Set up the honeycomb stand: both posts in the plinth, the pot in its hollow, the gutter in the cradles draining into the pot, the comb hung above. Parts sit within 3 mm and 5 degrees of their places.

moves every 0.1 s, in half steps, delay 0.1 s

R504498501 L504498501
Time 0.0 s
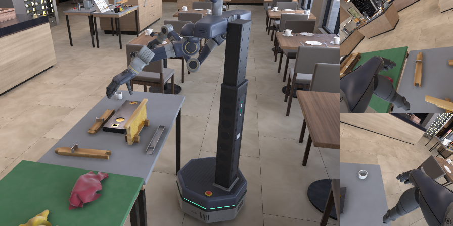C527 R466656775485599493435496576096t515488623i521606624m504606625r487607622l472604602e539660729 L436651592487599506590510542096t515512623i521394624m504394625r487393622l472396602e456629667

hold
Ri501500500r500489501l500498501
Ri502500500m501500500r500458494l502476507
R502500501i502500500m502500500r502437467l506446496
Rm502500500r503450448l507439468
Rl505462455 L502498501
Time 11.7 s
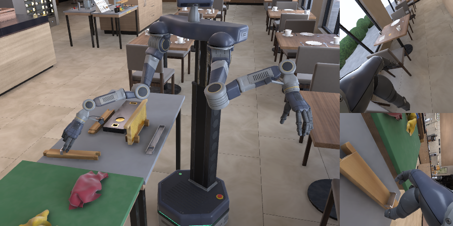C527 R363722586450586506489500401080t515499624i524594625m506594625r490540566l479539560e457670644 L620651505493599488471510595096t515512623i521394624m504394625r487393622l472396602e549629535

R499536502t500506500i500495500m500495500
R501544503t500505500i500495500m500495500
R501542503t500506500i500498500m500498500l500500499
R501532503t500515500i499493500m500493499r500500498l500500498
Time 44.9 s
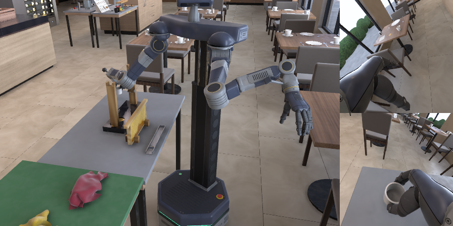C527 R399722776475594524558495581050t515513624i524578625m506578625r490540559l479540553e433664674 L620651505493599487471510595096t515512623i521394624m504394625r487393622l472396602e549629535

Rr499501498l500501499
hold
hold
R501498496504496498500t502517498r500502499l500501499
R498496489508490496500
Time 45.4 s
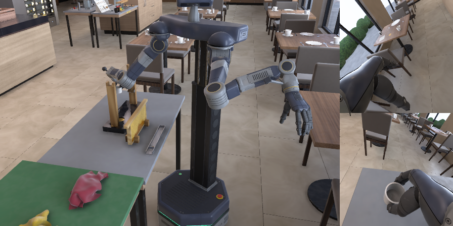C527 R399721776475594524558495581050t515513624i524578625m506578625r490542556l478541551e433663673 L620651505493599487471510595096t515512623i521394624m504394625r487393622l472396602e549629535

R497496479513484492500
R497496469515480488500
R496492459515476488500
R496488452515472488500
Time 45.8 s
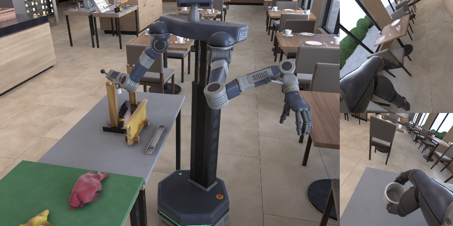C527 R399720772478593529548484586050t516513624i524578625m506578625r490543556l478542551e439668668 L620651505493599487471510595096t515512623i521394624m504394625r487393622l472396602e549629535

R495484446515468488500e563528455
R495482442512468489500
R497480438507468490500
R497478436504466491500
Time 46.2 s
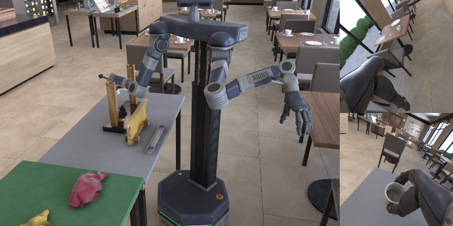C527 R397717759478591534525471592050t516513624i524578625m506578625r490543556l478542551e453674658 L620651505493599487471510595096t515512623i521394624m504394625r487393622l472396602e549629535

R495478435501466491500
R495476435497466491500
R494476436494466491500
R490478438493466493500e552510505
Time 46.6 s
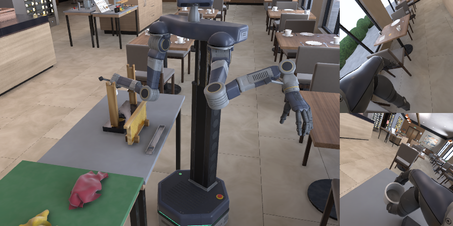C527 R396712744476592530498469595050t516513624i524578625m506578625r490543556l478542551e471679655 L620651505493599487471510595096t515512623i521394624m504394625r487393622l472396602e549629535

R487480439492466494500
R486480441489466495500
R485482447487466494500
R484486451487468494500
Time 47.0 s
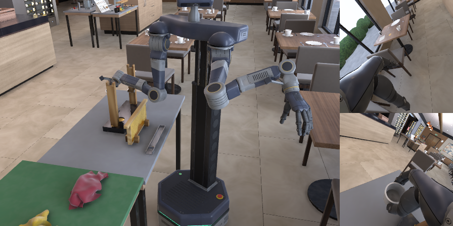C527 R393707730474595518472474592050t516513624i524578625m506578625r490543556l478542551e481681658 L620651505493599487471510595096t515512623i521394624m504394625r487393622l472396602e549629535

R482490455486468496500
R479492455486468496500
R481494459487468494500
R483498460487468494500
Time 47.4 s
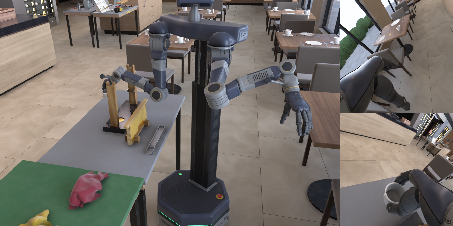C527 R389704718475597503449485584050t516513624i524578625m506578625r490543556l478542551e483682662 L620651505493599487471510595096t515512623i521394624m504394625r487393622l472396602e549629535

R486502460487466494500
R489506459489466495500t500517498
R497510457489466495500
R507514457489468495500
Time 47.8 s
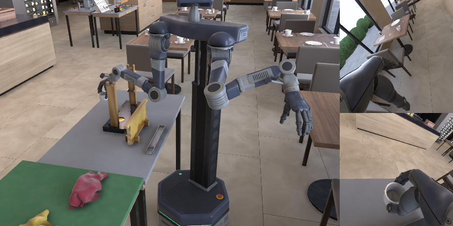C527 R386705708481598488428494569050t516513624i524578625m506578625r490543556l478542551e480682663 L620651505493599487471510595096t515512623i521394624m504394625r487393622l472396602e549629535

R516516461492474497500
R523514465494478501500
R526512467494480501500
R537514462493480500500
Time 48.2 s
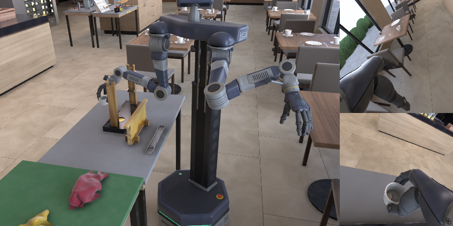C527 R389708698487597480415499552050t515513624i524578625m506578625r490543556l478542551e491684680 L620651504493599488471510595096t515512623i521394624m504394625r487393622l472396602e549629535

R554520451492478502500
R568522444493476503500
R576520442494478506500
R577520448494480508500
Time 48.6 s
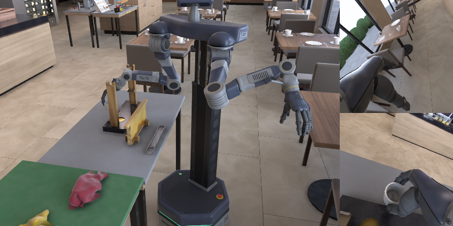C527 R400712687490596473407500537050t515513624i524578625m506578625r490543556l478542551e507676704 L620651505493599487471510595096t515512623i521394624m504394625r487393622l472396602e549629535

R573522455494484508500
R556524465494488506500
R533530479
R514532493499496502500
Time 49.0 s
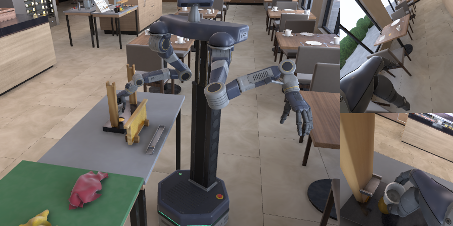C527 R416717676488594469403496526050t515513624i524578625m506578625r490543556l478542551e522665712 L620651505493599487471510595096t515512623i521394624m504394625r487393622l472396602e549629535

R503524499
R499514502
R499506502498500499500
hold
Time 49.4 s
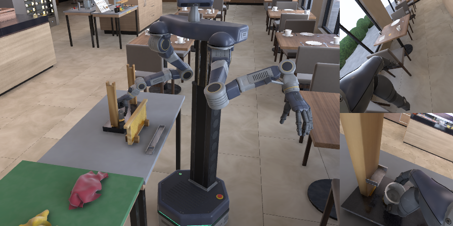C527 R418723675488594468403496524050t515513624i524578625m506578625r490543556l478542551e523664711 L620651505493599488471510595096t515512623i521394624m504394625r487393622l472396602e549629535

R501498503
hold
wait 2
R498500503
hold
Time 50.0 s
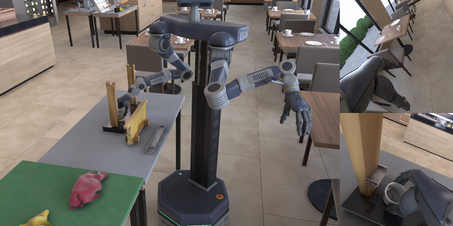C527 R418723675488594468403496524050t515513624i524578625m506578625r490543556l478542551e523664711 L620651505493599487471510595096t515512623i521394624m504394625r487393622l472396602e549629535

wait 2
R501500503
R499504504
R498506503
R499508502
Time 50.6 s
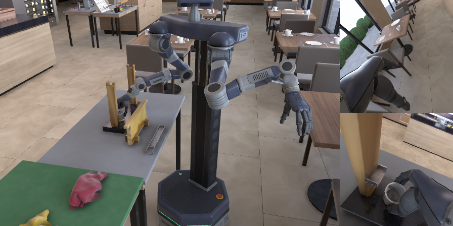C527 R417723675488594468403496524050t515513624i524578625m506578625r490543556l478542551e523665711 L620651505493599487471510595096t515512623i521394624m504394625r487393622l472396602e549629535

R501510503
R501510503
R499510502499500502500
R499510502
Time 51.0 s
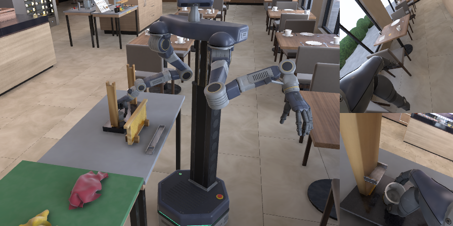C527 R417725675488594468403496524050t515513624i524578625m506578625r490543556l478542551e522665711 L620651505493599487471510595096t515512623i521394624m504394625r487393622l472396602e549629535

R501510503
R501508503
hold
hold
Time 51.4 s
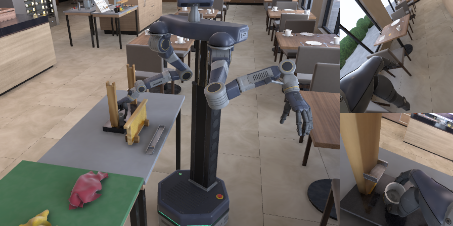C527 R417727675487594467403495524050t515513624i524578625m506578625r490543556l478542551e522665711 L620651505493599487471510595096t515512623i521394624m504394625r487393622l472396602e549629535

Rt501513498i499493499m500494499
Rt500504500i500498500m500498500
Rt500499500i500501500m500501500
Rt500498500i500502500m500502500
Rt500497500i500503500m500503500
Rt500496500i500504500m500504500
Rt500492500i500510500m500510500r500498504l500498504
Rt500494500r500499503l500499503
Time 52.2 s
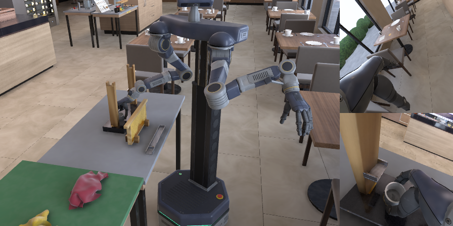C527 R417727675488594467403496524059t515508624i524582625m506582625r490543556l478542551e522665711 L620651505493599487471510595096t515512623i521394624m504394625r487393622l472396602e549629535

Rr500498507l501498506
Rr500499504l501499503
Rr500500504l500500503
R501496503r500500502l500500502
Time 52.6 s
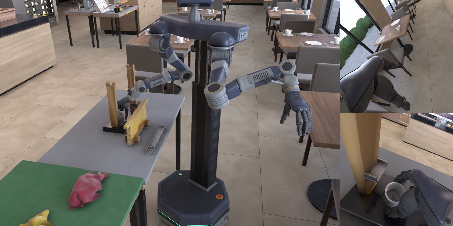C527 R417727675488594467403496524072t515503624i524590625m506590625r490541563l478539556e522665711 L620651505493599487471510595096t515512623i521394624m504394625r487393622l472396602e549629535

R501488503r500500502
R501476503r500500502
R500466500r500500502l501500501e501492510
R500464500r500499501
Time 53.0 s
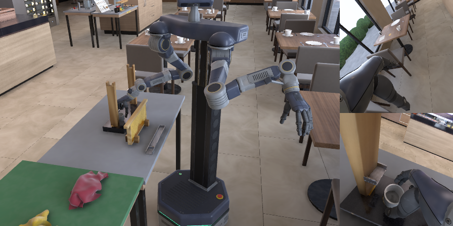C527 R417724676488594467403496524072t515503624i524590625m506590625r490541565l478539558e523665711 L620651505493599487471510595096t515512623i521394624m504394625r487393622l472396602e549629535

R501464503
R501472503l500500501
R499484502
R499494502
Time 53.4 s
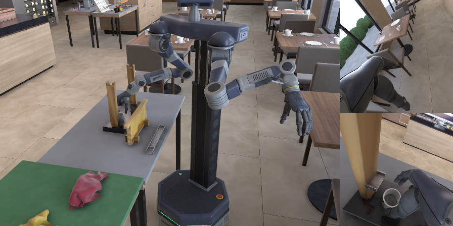C527 R417717675487594467403495524072t515503624i524590625m506590625r490540566l479539559e523663713 L620651505493599487471510595096t515512623i521394624m504394625r487393622l472396602e549629535

hold
R501500503
hold
B500500499
B497503492
B493508480
B488513466
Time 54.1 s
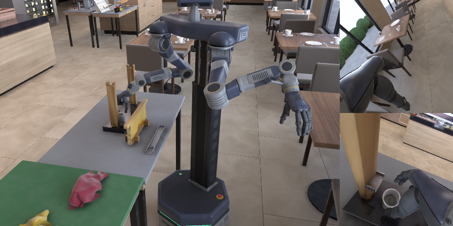C527 R418716677487594467403496525072t515503624i524590625m506590625r490540566l479539560e524663713 L619651504493599488472510595096t515512623i521394624m504394625r487393622l472396602e548629535

B484518454
B480523443
B478526435
B476527431
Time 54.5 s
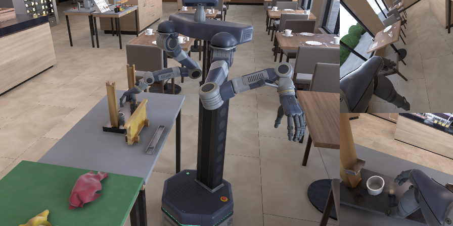C527 R432716692483594469408496538072t515503624i524590625m506590625r490540566l479539560e542663714 L608651494491599488485510598096t515512623i521394624m504394625r487393622l472396602e542629534

B476528429
B477527430
B478526435
B480523442
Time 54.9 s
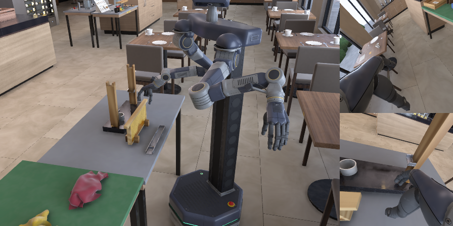C527 R458716712477594474418496557072t515503624i524590625m506590625r490540566l479539560e570663710 L587651481489599491507510599096t515512623i521394624m504394625r487393622l472396602e531629534

B484519452
B488514464
B492509477
B496503490
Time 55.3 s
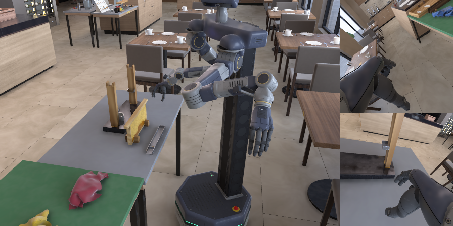C527 R479716722473594478428495569072t515503624i524590625m506590625r490540566l479539560e589663703 L572651474487599493522510597096t515512623i521394624m504394625r487393622l472396602e524629536

hold
hold
hold
hold
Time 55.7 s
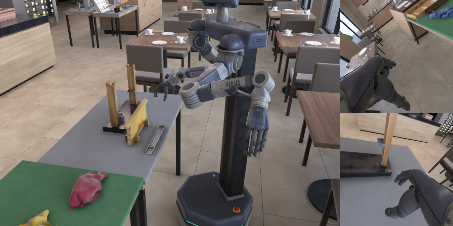C527 R481716724473594478429496570072t515503624i524590625m506590625r490540566l479539560e591663703 L569651474488599493523510597096t515512623i521394624m504394625r487393622l472396602e523629536

hold
hold
hold
hold
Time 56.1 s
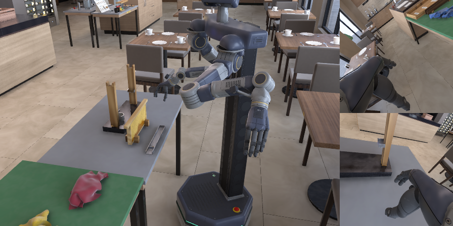C527 R481716724473594478429496570072t515503624i524590625m506590625r490540566l479539560e591663702 L569651474487599493523510597096t515512623i521394624m504394625r487393622l472396602e523629536

R496488495t500503500i500498500m500498500
R491470485500498500500t500508500i499496500m500496500r500500498l500500498
R483448467500494500500t500501500i500499500m501500500r500500501l500499500
R476432453500492500500i500501500m500501500r500500501
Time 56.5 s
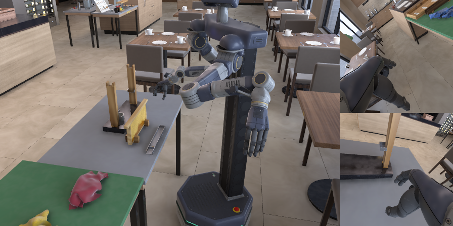C527 R480712721473594478428496569065t515507624i524587625m506587625r490540565l478539559e591664702 L569651474487599493523510597096t515512623i521394624m504394625r487393622l472396602e523629536

R470428444500492500500m500502500
R467432437500492500500
R464440428498490499500
R464452421498488499500
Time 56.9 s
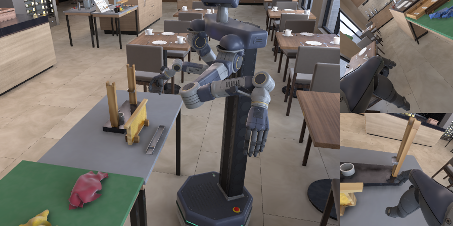C527 R473696707474594476424495565069t515505624i524589625m506589625r490540566l478538560e584669701 L569651474487599493523510597096t515512623i521394624m504394625r487393622l472396602e523629536

R465466415500486500500
R467478411500486500500
R475488407498486499500
R485496404498484499500
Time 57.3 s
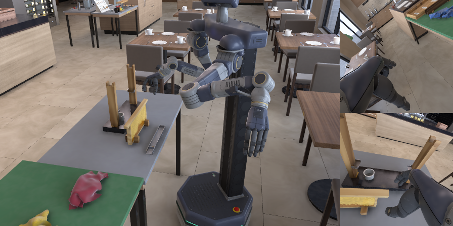C527 R465689688477594474418496557069t515505624i524589625m506589625r490540566l478538560e570678702 L569651474487599493523510597096t515512623i521394624m504394625r487393622l472396602e523629536

R497502402498484499500
R509506403498484499500
R523508407500482500500
R533510409500482500500
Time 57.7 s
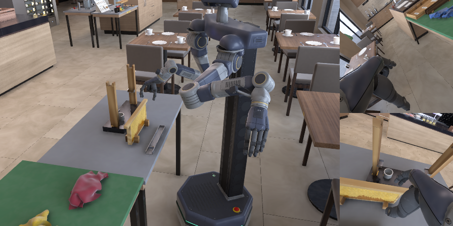C527 R465690665481594471411496546069t515505624i524589625m506589625r490540566l478538560e560681702 L569651474487599493523510597096t515512623i521394624m504394625r487393622l472396602e523629536

R541518412498484499500
R543528416498484499500
R541540424498484499500
R535554429498486499500
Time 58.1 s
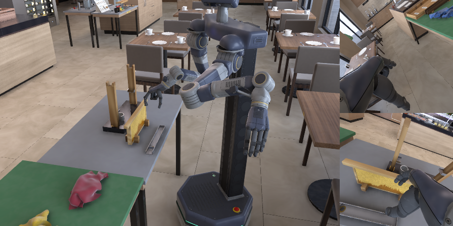C527 R475695645485594469406497535069t515505624i524589625m506589625r490540566l478538560e557681705 L569651474487599493523510597096t515512623i521394624m504394625r487393622l472396602e523629536

R526568436500488500500
R514576442500490500500
R505580448498490499500
R498578456498492499500
